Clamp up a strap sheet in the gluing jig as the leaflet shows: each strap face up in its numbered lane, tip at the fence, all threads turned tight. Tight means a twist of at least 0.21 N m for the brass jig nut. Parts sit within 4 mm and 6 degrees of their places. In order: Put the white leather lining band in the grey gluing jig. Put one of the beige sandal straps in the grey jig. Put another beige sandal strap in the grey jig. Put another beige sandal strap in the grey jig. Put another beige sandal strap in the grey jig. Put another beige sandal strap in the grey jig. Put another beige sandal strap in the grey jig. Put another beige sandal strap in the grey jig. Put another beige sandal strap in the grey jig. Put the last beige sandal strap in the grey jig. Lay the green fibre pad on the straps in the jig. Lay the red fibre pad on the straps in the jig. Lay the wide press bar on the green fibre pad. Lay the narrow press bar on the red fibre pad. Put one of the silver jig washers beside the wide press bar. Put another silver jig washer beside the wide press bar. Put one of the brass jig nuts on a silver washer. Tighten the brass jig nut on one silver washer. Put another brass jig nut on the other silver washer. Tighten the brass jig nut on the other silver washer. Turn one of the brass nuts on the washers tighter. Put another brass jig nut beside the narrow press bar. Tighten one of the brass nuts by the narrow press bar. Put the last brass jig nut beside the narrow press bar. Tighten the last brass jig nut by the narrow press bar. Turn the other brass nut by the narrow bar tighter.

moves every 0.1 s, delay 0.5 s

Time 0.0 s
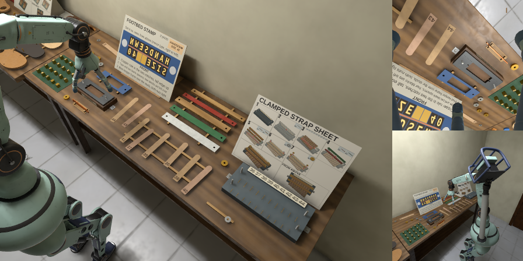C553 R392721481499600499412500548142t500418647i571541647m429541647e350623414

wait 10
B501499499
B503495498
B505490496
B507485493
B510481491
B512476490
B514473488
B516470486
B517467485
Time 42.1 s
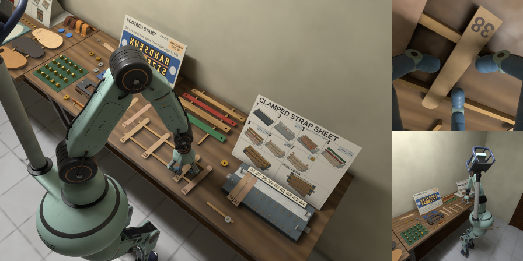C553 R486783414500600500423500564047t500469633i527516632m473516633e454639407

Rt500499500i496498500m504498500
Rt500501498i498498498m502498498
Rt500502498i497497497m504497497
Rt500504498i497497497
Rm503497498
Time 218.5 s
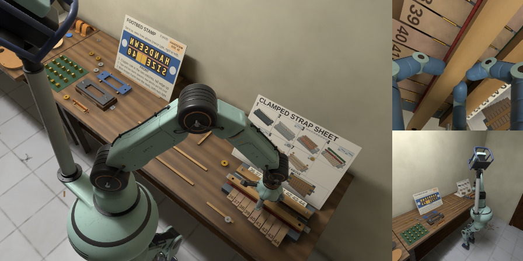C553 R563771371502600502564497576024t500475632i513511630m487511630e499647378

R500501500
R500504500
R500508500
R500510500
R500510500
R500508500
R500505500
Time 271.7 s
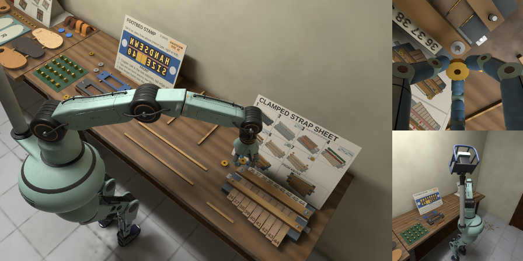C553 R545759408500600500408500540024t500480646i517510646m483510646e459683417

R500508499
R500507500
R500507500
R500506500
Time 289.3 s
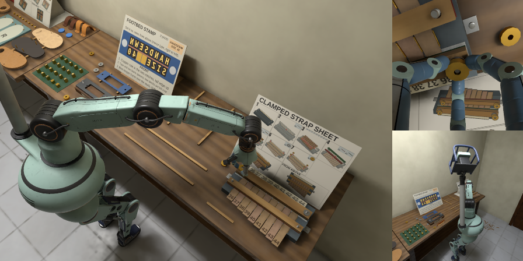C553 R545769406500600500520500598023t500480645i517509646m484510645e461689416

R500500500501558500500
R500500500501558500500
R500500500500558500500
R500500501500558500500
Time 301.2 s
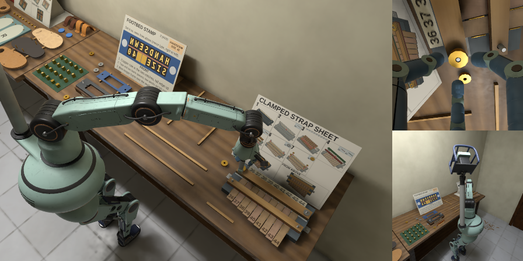C553 R545759406500600500401500487040t500472647i524514646m476514646e459684416

hold
hold
B500504500
B500511500
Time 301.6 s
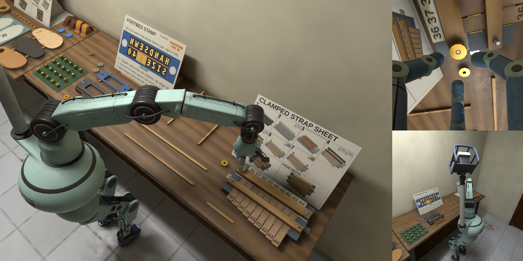C553 R545755406500600500401500487040t500472647i524514646m476514646e459684416

R499499501 B500520500
B500526500
B499530500
B499531500
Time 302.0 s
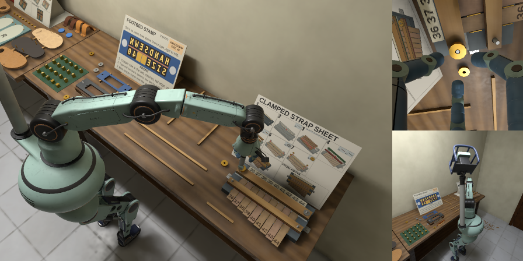C553 R545755406500600500401500487040t500472647i524514646m476514646e459683416

B500528500
B500524500
B500519500
B500511500
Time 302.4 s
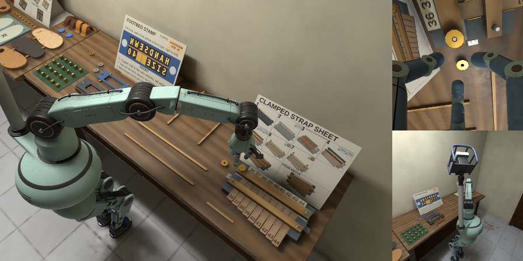C553 R538755412500600500401500487040t500472647i524514646m476514646e451684423

hold
R502501499500500500500
hold
hold
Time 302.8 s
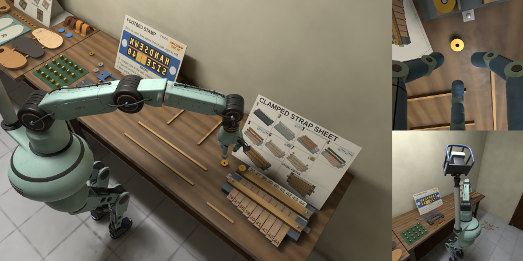C553 R529755420500600500401500487040t500472647i524514646m476514646e442684430

hold
hold
hold
R494500507t500499500i501501500m499500500
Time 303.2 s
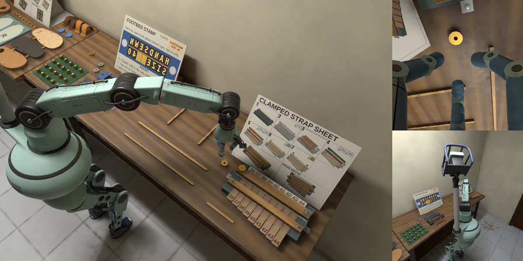C553 R528755421500600500401500487040t500472647i524514646m476514646e442683430

R486500515
R475500526500499500500
R467501535500498500500
R461501541500496500500
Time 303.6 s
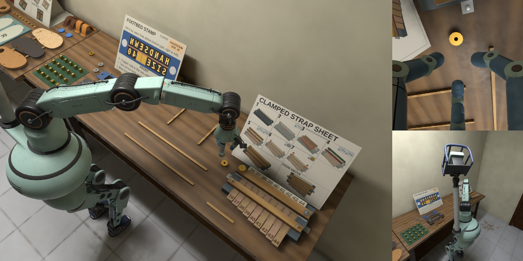C553 R528755421500600500401500487040t500472647i524514646m476514646e442683430

R459501543500494500500
R458501543500491501500
R458502542500488501500
R458502543500485501500
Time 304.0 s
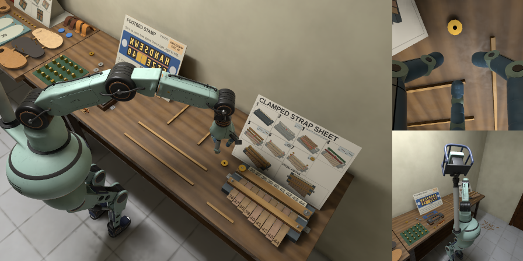C553 R520755429500600500401500486042t500471647i525514647m475514646e435666438

R459501543500484501500
R459501543500483501500
R459502543500482501500
R458502543501482501500
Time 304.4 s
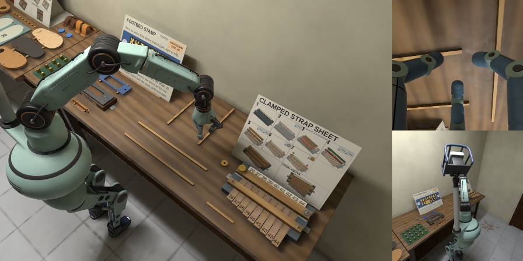C553 R502756448501600500403501475042t500471647i525515647m475514646e423651448

R458501543501483501500
R459501544500483500500
R459502544500483500500
R458502544501482501500
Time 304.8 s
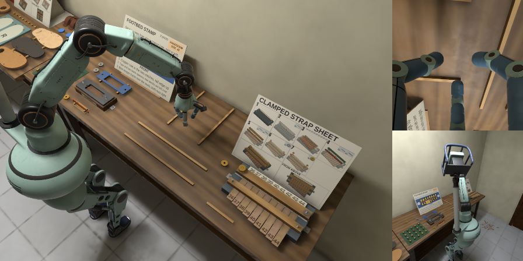C553 R484756467501600499412500452042t500471647i525515647m475514646e412642457

R459501542501482501500
R459501543500483501500
R459502543500483501500
R459502543501483501500
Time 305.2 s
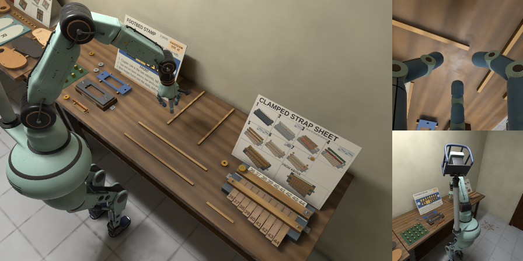C553 R465757486501600500428500430042t500471647i525515647m475514646e401636464

R459501543501483501500
R458501543500483501500
R458502544500482500500
R459502543501483501500
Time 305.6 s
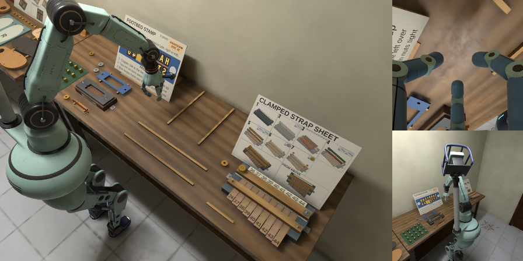C553 R447758505501600499450500414042t500471647i525515647m475514646e393634471

R459502544501483501500
R459501543501483501500
R458501543500483501500
R459502543500483500500
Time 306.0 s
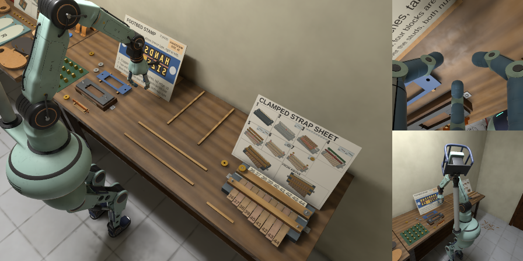C553 R428758524501600499474499403042t500471647i525515647m475514646e386634478

R459502544501482500500
R458501543501482501500
R458501543501483501500
R459502543501483501500
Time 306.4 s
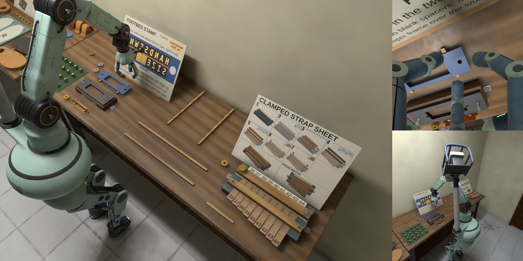C553 R410759543500600500500500400042t500471647i525515647m475514646e380637487

R459502543500483500500
R459501543500483500500
R458501543501483501500
R458502543501483501500
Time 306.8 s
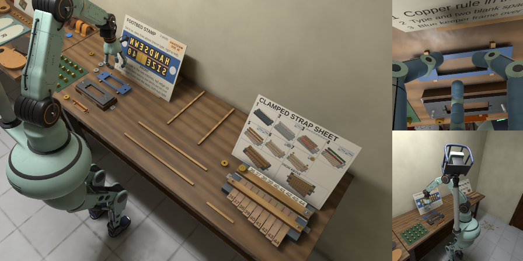C553 R392760562500600500527499404042t500471647i525515647m475514646e374643497

R459502543501485500500
R459503543501488500500
R460506541501491500500
R467518535501494500500
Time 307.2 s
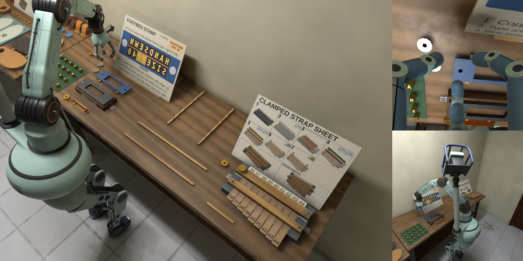C553 R374760581500600499551499414042t500471647i525515647m475514646e366652509

R475529527501496501500
R486529515501498501500
R496523505
R501512500501500500500
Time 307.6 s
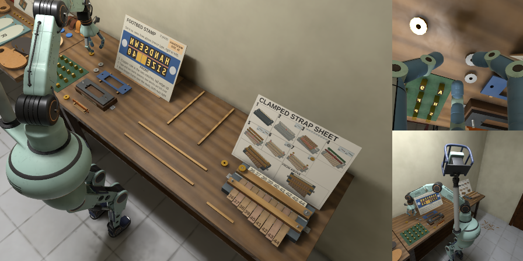C553 R355761599500600499568499427042t500471647i525515647m475514646e356668520

hold
R501501500
hold
R500500500
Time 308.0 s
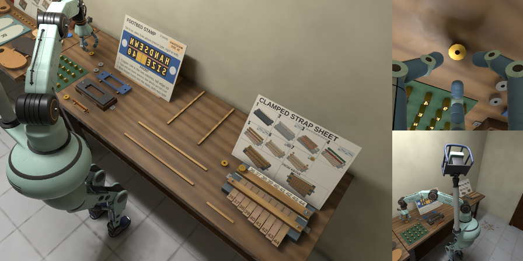C553 R346772609500600500572500431042t500471647i525515647m475514646e352683527

hold
R500504500500502500500
R501511500500506500500
R501514500500507500500
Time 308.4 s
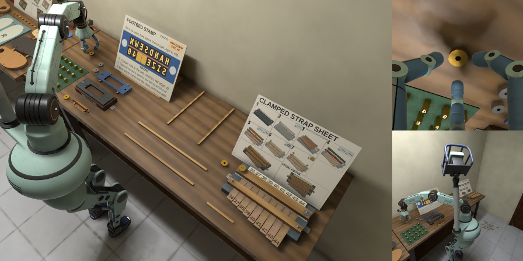C553 R346774609500600500572500431042t500471647i525515647m475514646e352683527

R500513501500504500500
R500511501
R500509500
R500505500
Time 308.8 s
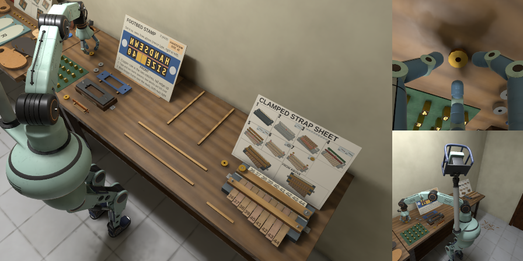C553 R346777609500600500569500428042t500471647i525515647m475514646e352684527

R500502500
hold
hold
Rt500506500i490494500m510495500
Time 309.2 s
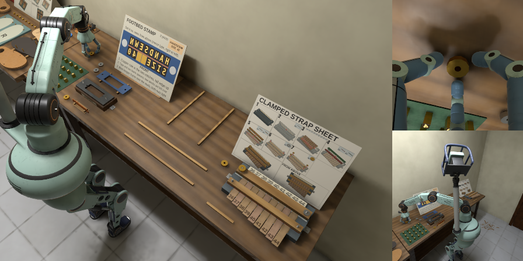C553 R346781609500600500566500425042t500471647i525515647m475514646e352687528

hold
Rt500506500i496497500m506497500
Rt500506500i496498500m504498500
Rt500502499i497499499m503498499
Rt500506497i490495496m509495496
Rt500510495i484491492m515491492
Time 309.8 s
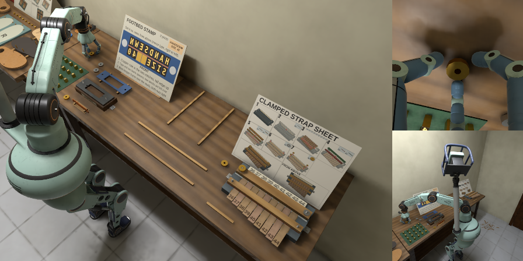C553 R347782609500600500566500425035t500474647i522512647m478513647e352688528

Rt500512494i482490490m517490490
hold
Ri484491491
hold
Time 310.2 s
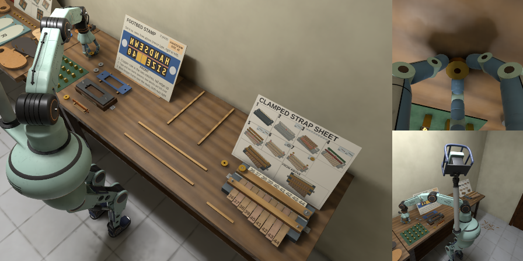C553 R346782609500600500566500425026t500478647i518510647m482510647e352688528

hold
hold
hold
R500496500
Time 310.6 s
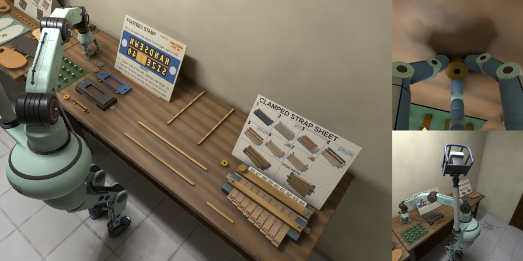C553 R346782609500600500566500425023t500479646i517509646m483509646e352688528

R500492500
R500490499
R500489500
R500487500
R500484500
R500474499
R498464497
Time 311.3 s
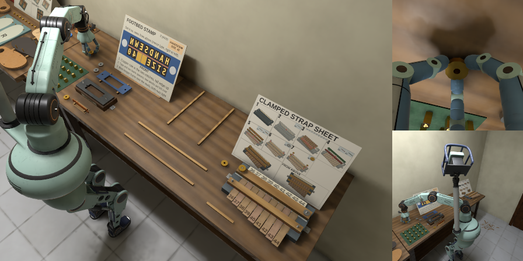C553 R347779609500600500566500425023t500479646i517509646m483509646e352686527

R492460490
R486463483m516492492
R485474483
R488486486
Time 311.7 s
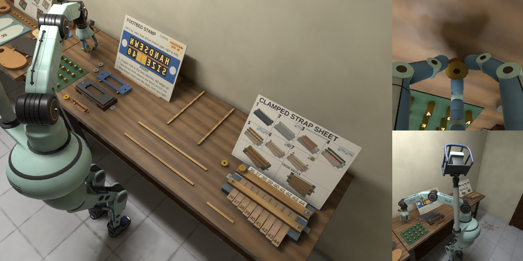C553 R346771609500600500566500425023t500479646i517509646m483509646e352681526

R494494493
R498498498
hold
hold
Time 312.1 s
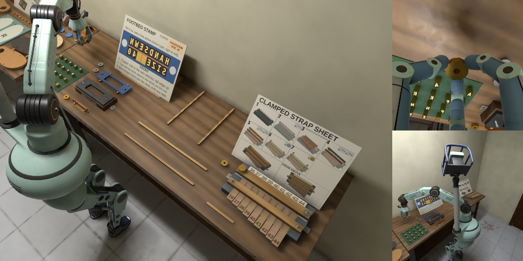C553 R342756603500600501567500425023t500479646i517509646m483509646e351667520

B500499500
B500497500
B500494500
B500490500
B500487500
B500484500
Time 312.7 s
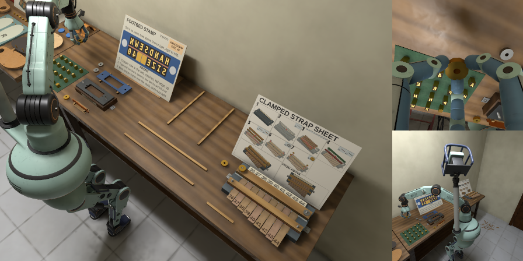C553 R340755601500600500566500425023t500479646i517509646m483509646e350665519

B500481500
B500478500
B500475500
B500473500
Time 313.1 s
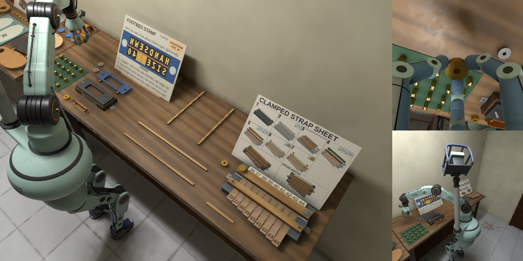C553 R342755599500600500566500425023t500479646i517509646m483509646e353665516

B500471500
B501469500
Rt500511496i483490491 B501467500
B500466500
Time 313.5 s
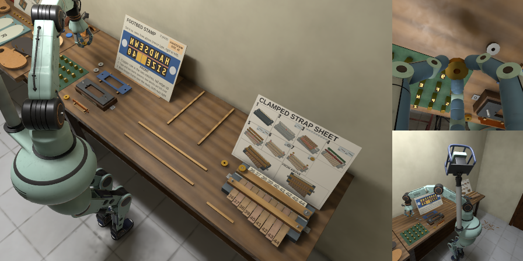C553 R349755594500600500566500425023t500479646i517509646m483509646e360665510

B500464500
B500463500
B500462500
B500462500
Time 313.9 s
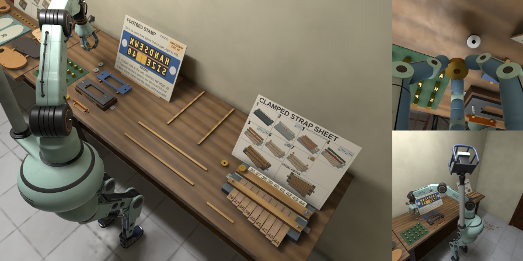C553 R359755585500600500566500425023t500479646i517509646m483509646e371665501

B500461500
B501461500
B501461501
B500462501
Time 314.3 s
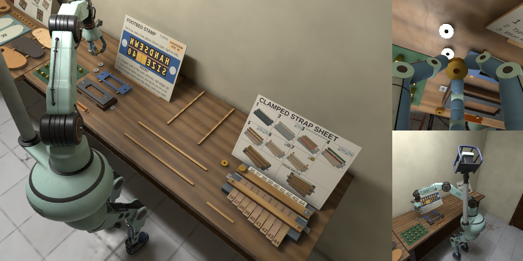C553 R372755575500600500566500425023t500479646i517508646m483509646e383665491

B500463500
B500465500
B500466500
B500467500
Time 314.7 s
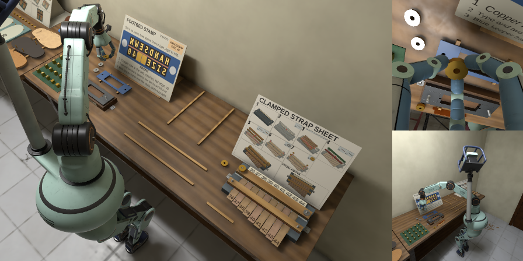C553 R385755564500600500567500425023t500479646i517508646m483509646e397665480

B500469500
B500471500
B500473500
B501476500
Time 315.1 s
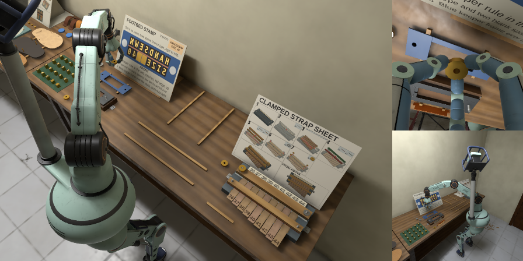C553 R397755554500600500567500425023t500479646i517508646m483509646e409665470

B501479500
B500482500
B500484500
Ri483492490m515491492 B500487500
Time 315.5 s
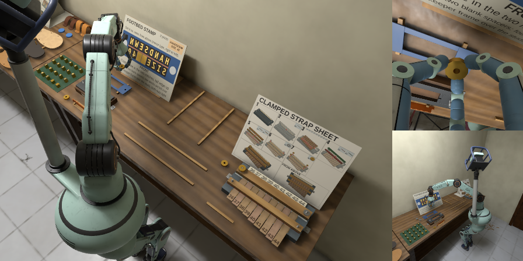C553 R408755545500600500567500425023t500479646i517508646m483509646e419665462

B500491500
B500494500
hold
hold
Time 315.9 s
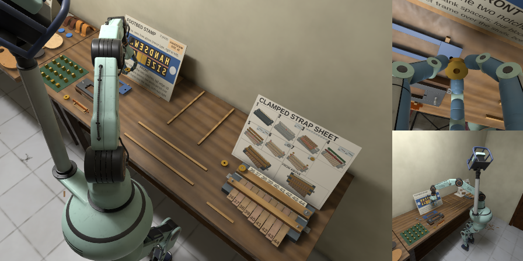C553 R415755539500600500567500425023t500479646i517508646m483509646e425665456

hold
hold
Rt500512495i485491492m517493492
hold
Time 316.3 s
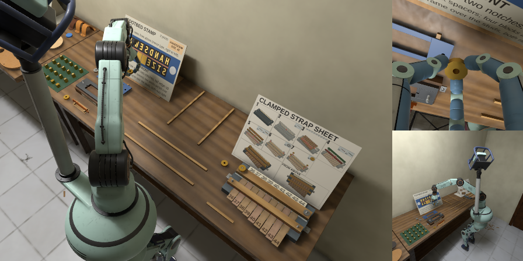C553 R417755537500600500567500425023t500479646i516509646m482508646e427665455

hold
R500495500
R500491499
R503490497
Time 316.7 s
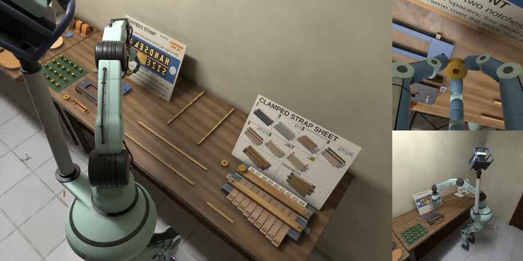C553 R417755537500600500567500425023t500479646i516509646m482508646e427665455

R508492493
R519495482500499500500
R531499471500497500500
R540501463500493500500
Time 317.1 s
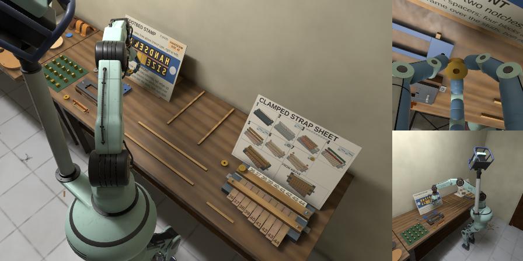C553 R417753537500600500567500425023t500479646i517508646m483509646e427664454

R542501459499488500500
R543501459499483500500
R543502459499478499500
R543502459500474499500
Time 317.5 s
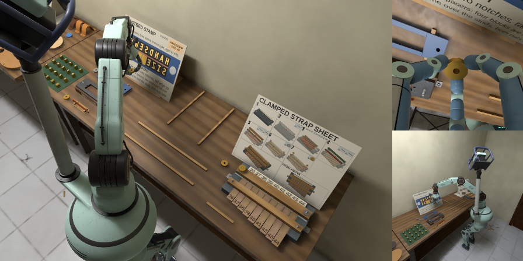C553 R423751531500600500568500426023t500479646i517508646m483509646e432655448

R544502459500472499500
R544502459499471499500
R543502459499471499500
R543502458499470500500t499512494m515491492
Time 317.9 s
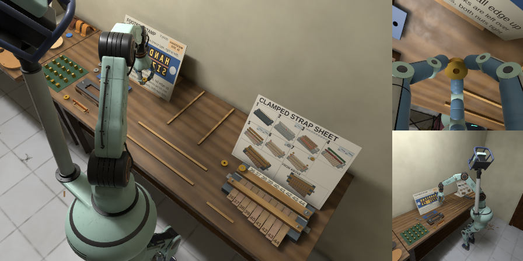C553 R442751514500600500581501442023t500479646i517508646m483509646e441643437

R543501459499470499500
R544502459499470499500
R543502459499471499500
R543502459499471499500
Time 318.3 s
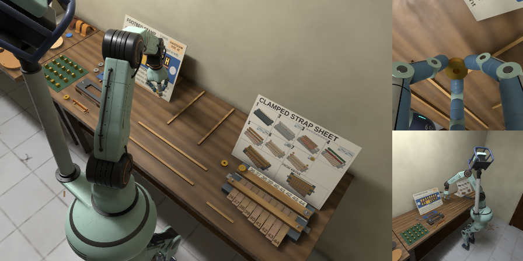C553 R461752495500600501598500481023t500479646i517508646m483509646e449636425

R543502459499470499500
R544502459499470499500
R544502459499470499500
R544501460499471499500
